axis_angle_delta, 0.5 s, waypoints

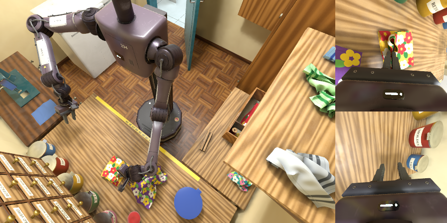R 537 -219 991, 50 11 -86, 86 0 50, 37. L 614 220 870, 34 -53 -78, -16 -85 51, 3. Base. Camera 475 512 1879, -32 -26 -91, -56 83 -4

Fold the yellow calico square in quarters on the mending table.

right position: 0.0 -0.1 0.0; rotation: 0.72 -0.60 -0.34 0.4
left position: -0.1 0.1 -0.6; rotation: -0.91 -0.08 -0.41 1.5; gripper: 0.0
base: 0.0 0.0 0.0
